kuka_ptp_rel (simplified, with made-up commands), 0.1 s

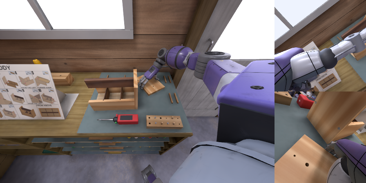R joints 86 60 -76 52 124 -78 -105, 485 -412 18, 1 0 -100, 7 100 0, 96, tips 15 -36 107, 21 122 114, 4 120 117, -12 119 114. L joints 106 72 -50 118 95 -83 12, 443 241 334, 0 0 -100, -82 58 0, 5, tips 123 -19 42, 24 -45 57, 2 -33 62, -10 -38 59. Torso joints 440. Base. Head -36 49. Camera 145 -46 501, 53 -39 -75, -59 -81 0

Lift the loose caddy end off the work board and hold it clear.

R: PTP_REL {A1 1.74, A2 -1.43, A3 -2.74, A4 -2.39, A5 0.50, A6 -2.44, A7 -3.84}
L: PTP_REL {A1 -0.07, A2 -0.04, A3 -0.06, A4 -0.07, A5 -0.05, A6 0.05, A7 -0.05}
L: GRIP(5.3)
